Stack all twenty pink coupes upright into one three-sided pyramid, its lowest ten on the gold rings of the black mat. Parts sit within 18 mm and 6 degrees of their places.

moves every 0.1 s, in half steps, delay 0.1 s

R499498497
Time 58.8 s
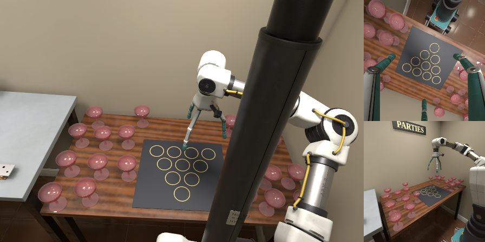C545 R528666403500600500401500511175t500404700i583548700m417548700e608609360

R497498497500528500500t500506500i495497500m505497500
R497498497500570500500t500512500i490494500m510494500
R496498499500582500500t500511500i490494500m510494500e497476486
R498498499500562500500t500511500i491495500m509495500
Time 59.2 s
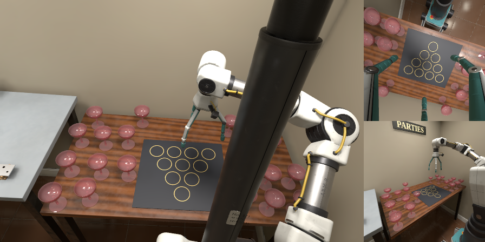C545 R528666402500600500407500537156t500416700i573542700m427542700e607607358

Rt500511500i490495500m510495500
Rt500511500i491495500m509495500
Rt500511500i491495500m509495500
Rt500511500i491494500m509494500
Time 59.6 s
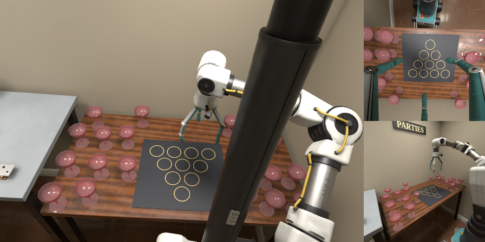C545 R528666403500600500413500549124t500432700i560535700m440535700e607606357

Rt500511500i491494500m509494500
Rt500511500i490494500m510494500
Rt500511500i490495500m510495500
Rt500502500i497499500m503499500
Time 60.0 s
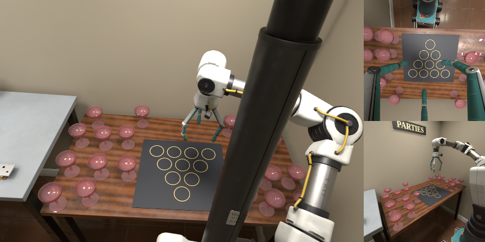C545 R528666403500600500413500549095t500447700i547527700m453527700e607606357

Rt500512499i485491499m515491499
R496500499t500503500i497498500m503498500
Rt500510499i489493499m511493499e500496500
Rt500496500i504503500m496503500e500492500
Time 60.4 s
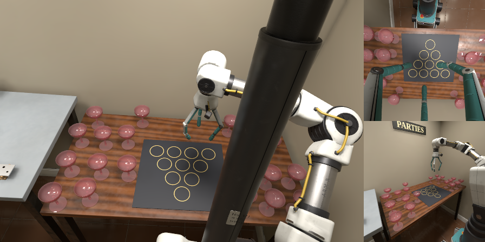C545 R528666403500600500413500549079t500454699i539523699m461523699e607605357

Rt500496500e501486498
Re501482498
R499502497e501480496
Ri501500500m499500500e501478496
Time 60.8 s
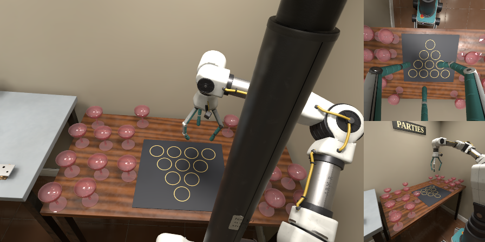C545 R528666403500600500413500549087t500450699i543525699m457525699e607602357

Re501478496
Re503478499
Re501474498
Re501474498
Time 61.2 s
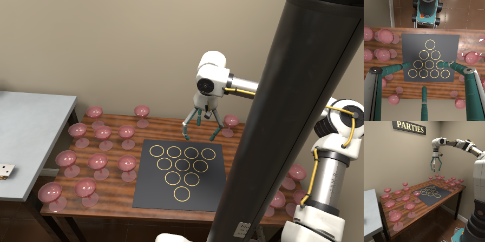C545 R528666403500600500413500549087t500450699i543525699m457525699e607598356

Re501474498
Re500474500
Re500472500
Re500470500
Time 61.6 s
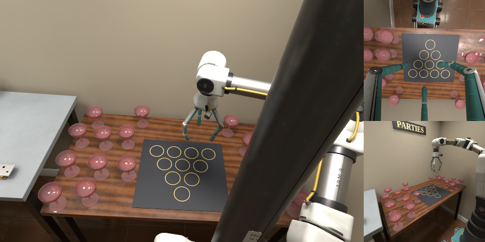C545 R528666403500600500413500549087t500450699i543525699m457525699e607593355

R497498497e500470500
Re500470500
Re500472500
R496496499e499476502
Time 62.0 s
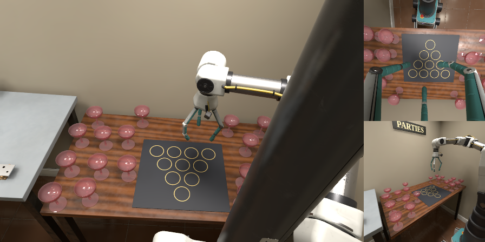C545 R528666403500600500413500549087t500450699i543525699m457525699e607588355

Re499482502
hold
hold
hold
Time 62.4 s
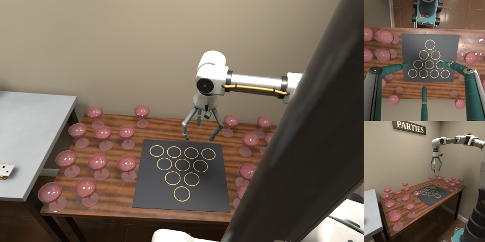C545 R528666403500600500413500549087t500450699i543525699m457525699e606585355

R499496497
hold
hold
B503502503
B512508513
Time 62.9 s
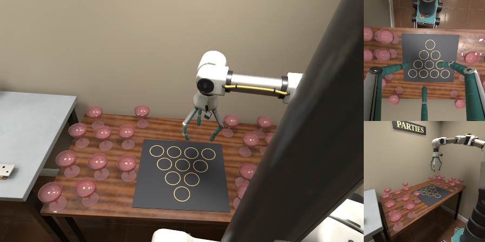C545 R528666403500600500413500549087t500450699i543525699m457525699e606585356

B524517527
B535526540
B543532549
B547535553
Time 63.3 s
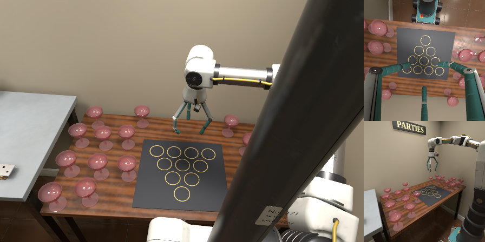C545 R505666417499600500408500539087t500450699i543525699m457525699e586585380

R492496497501500498500 B546534553
B542530548
B534524540
B524516528
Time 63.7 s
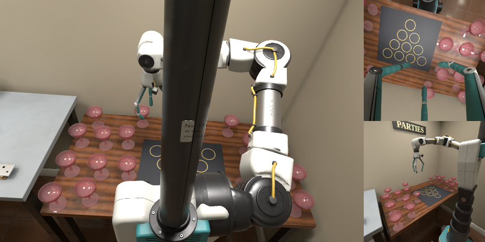C545 R471666433501600500403501526087t500450699i543525699m457525699e559585407

B511507513
hold
hold
hold
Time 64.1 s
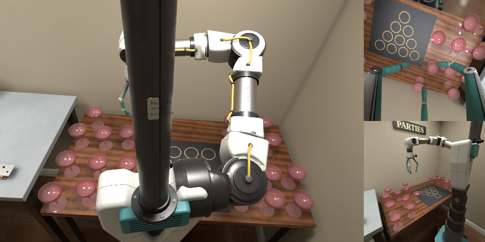C545 R466666434501600500403501523087t500450699i543525699m457525699e556585411

hold
hold
hold
hold
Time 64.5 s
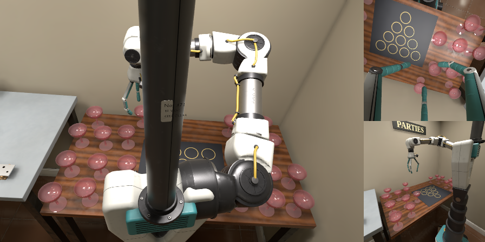C545 R468666435500600500403500523087t500450699i543525699m457525699e555585411

hold
hold
hold
R508478501
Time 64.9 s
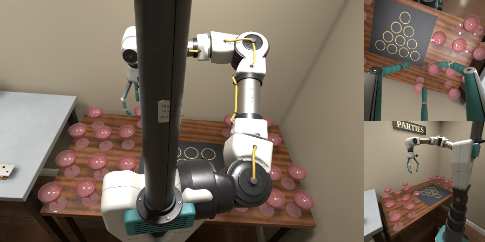C545 R467666435500600500403500523087t500450699i543525699m457525699e555585411

R521462506500502500500
R555460518500504500500
R589472530500508500500e576500485
R615494539500508500500e596510481
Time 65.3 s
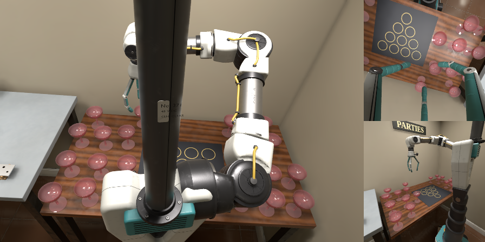C545 R474661437500600500403500525087t500450699i543525699m457525699e562584409

R627514544500510500500e601518479
R629528544500510500500
R627538544501510498500
R623544542501510498500
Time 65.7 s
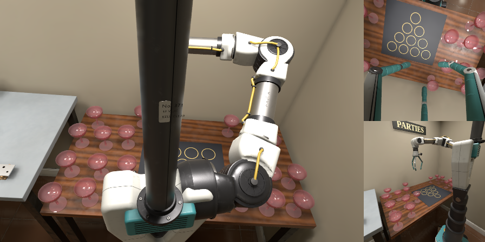C545 R492664444499600500405499530087t500450699i543525699m457525699e578588406

R623548542501510498500e583538475
R621552541501508498500
R621552541501508498500
R621556541500508500500
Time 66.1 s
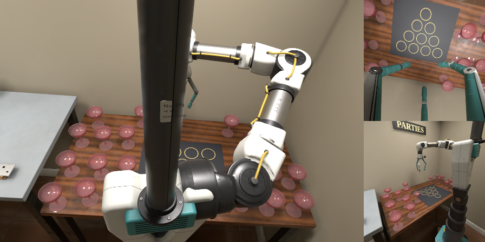C545 R512672451500600500406500535087t500450699i543525699m457525699e591594402

R621556541500510500500e566542471
R621558541501510498500e560540470
R619558541501510498500e553536470
R619560541503510499500
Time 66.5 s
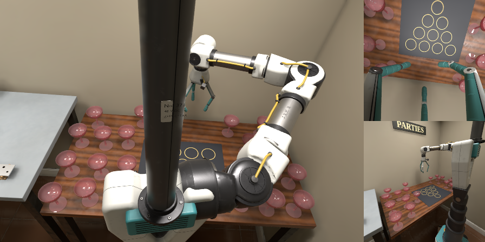C545 R534683460500600499408500540087t500450699i543525699m457525699e601600397

R617562540503508499500
R617562540503508499500
R617562540501508498500
R617562540501510498500e524534485
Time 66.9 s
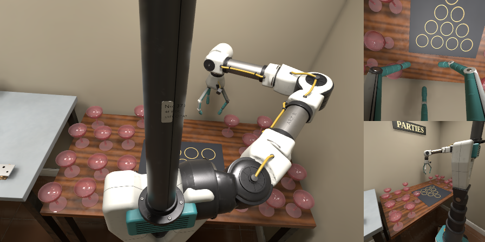C545 R553693467500600500410500544087t500450699i543525699m457525699e608607393

R617562540500510500500e519530488
R614560539501508498500e514528490
R608558537503508499500e509530499
R589548530503506499500
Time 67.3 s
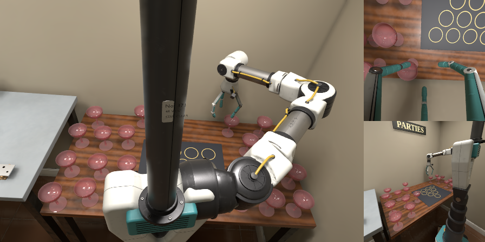C545 R572703474500600499413500549087t500450699i543525699m457525699e611612392

R567536522503506499500
R542522513
R523512506
hold
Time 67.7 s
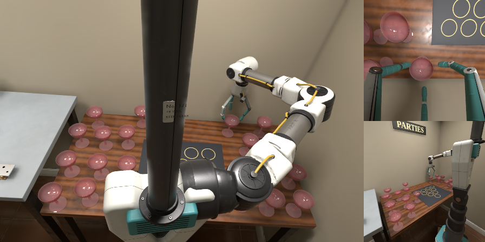C545 R581709477500600500414500551087t500450699i543525699m457525699e611614392

R503500499500500500500
hold
hold
hold
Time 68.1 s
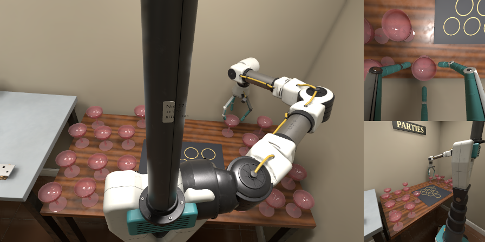C545 R582709477500600500414500551087t500450699i543525699m457525699e611614392

hold
hold
R497494497
R495492496
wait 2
R497496497
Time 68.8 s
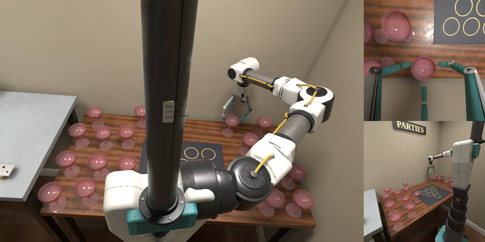C545 R581709477500600500414500551087t500450699i543525699m457525699e611614392

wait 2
R499518497
R499538497
R499552497
R499552497
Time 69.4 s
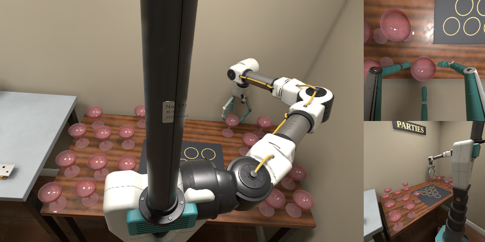C545 R581713477500600500414500551087t500450699i543525699m457525699e611616392

R499540497
R499528497
R499514497
hold
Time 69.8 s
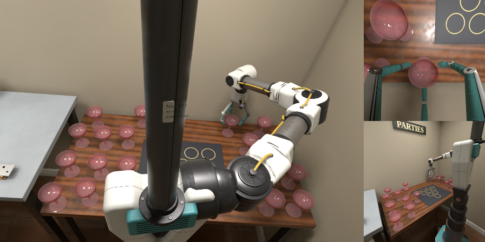C545 R581719477500600500414500551087t500450699i543525699m457525699e610619393

hold
hold
Rt500503500i498499500m502499500
Rt500505500i496498500m504498500
Rt500505500m504498500
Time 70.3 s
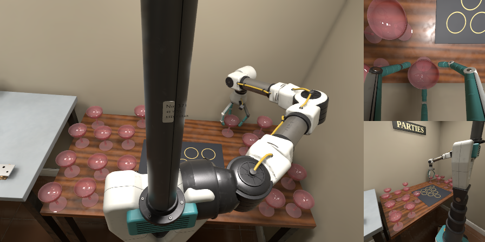C545 R581720477500600500414500551085t500452699i542524699m458524699e610619393

Rt500505500i496497500m504497500
Rt500502500i498499500m502499500
Rt500503500i495497500m505497500
R497494497
R493478489t500505499i495497499m506496499
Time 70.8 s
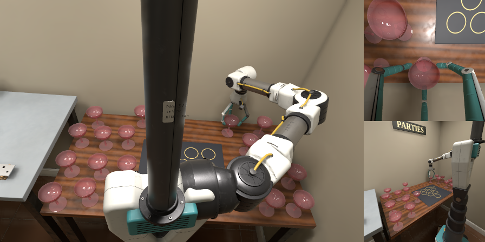C545 R581720477500600500414500551075t500456700i537521700m462522700e610619393

R485460477e510480489
R466444454
R445440429
R429452407t500504500
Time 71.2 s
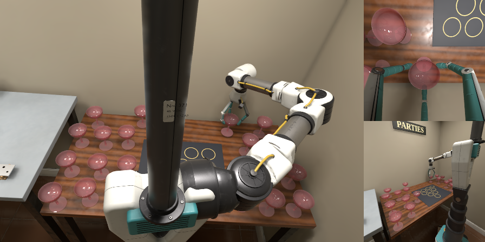C545 R577713471500600500414500551074t500457699i537521699m462522699e613615389

R421466395
R417482389
R417492389e520498473
R418502392
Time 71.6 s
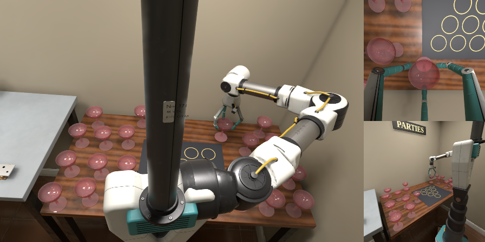C545 R563709453500600501414500551074t500457699i537521699m462522699e619614383

R423508400
R436508417
R453508436
R470504459
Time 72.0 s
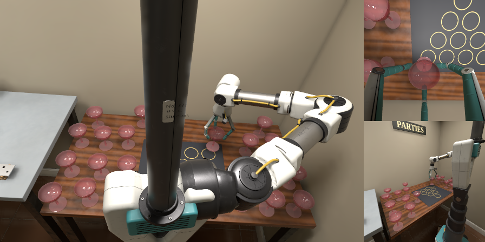C545 R554711440500600501414500551074t500457699i537521699m462522699e620615381

R484502475
hold
R496498494
hold
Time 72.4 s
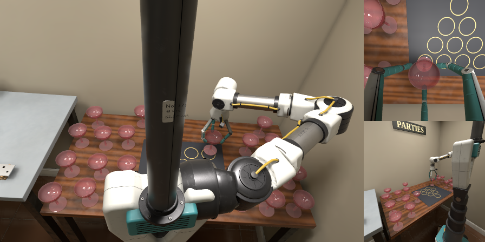C545 R552712438500600500414500551074t500457699i537521699m462522699e621615381

R497496497
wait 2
R499510497
R500524500
R500534500
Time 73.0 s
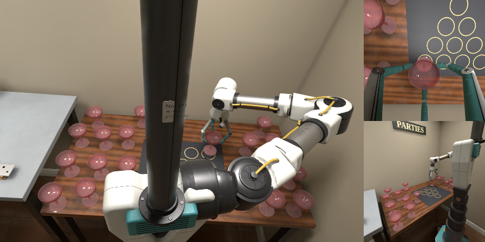C545 R552714438500600500414500551074t500457699i537521699m462522699e620616381

R498532499
R499524497
R499514497
hold
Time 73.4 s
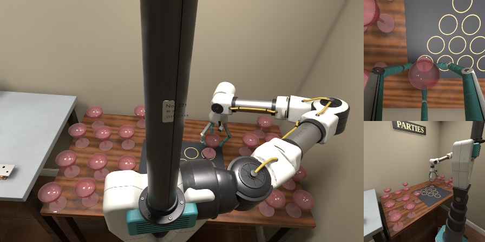C545 R552718438500600500414500551074t500457699i537521699m462522699e620617382

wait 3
R497498497t500502500i498499500m502498500
Rt500501500i500500501m500500501
Rt500499500i501500500m499501500
Rt500498500i501501500m499501500
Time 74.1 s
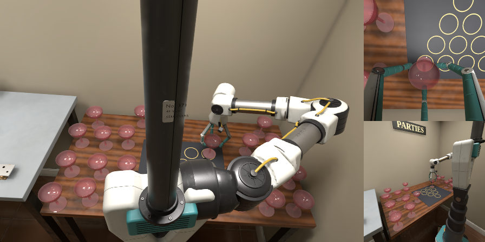C545 R552719438500600500414500551076t500456699i538522700m461523700e620618382

R499492497t500497500i502501499m498501499
R499482497t500497500i503502500m498501500
R499468497t500496500i505503500m497502500e504486495
R501450498
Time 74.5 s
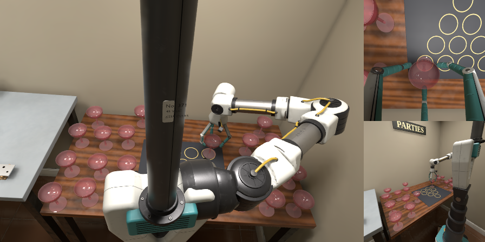C545 R552717438500600500414500551082t500452699i541523699m459524700e620617382

R513420500t500498500m498501500
R529398502
R564406504
R599434508
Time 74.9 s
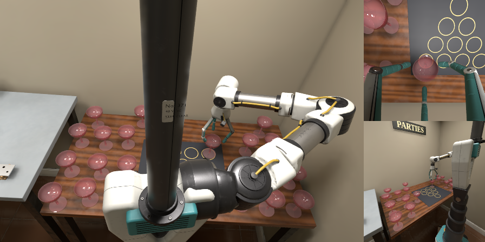C545 R556703439500600501414499551088t500450699i544525699m457525700e623613377

R626470509
R638496512e540520429
R642512513e534520436
R644518514
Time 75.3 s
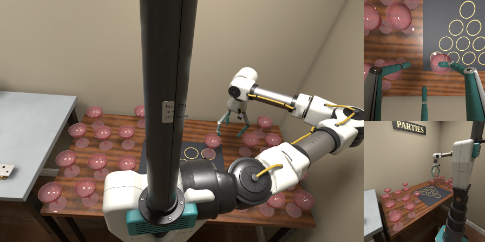C545 R575700441499600500414499551088t500450699i544525699m457525700e630616366

R644520514
R645522512
R643520511
R643520511
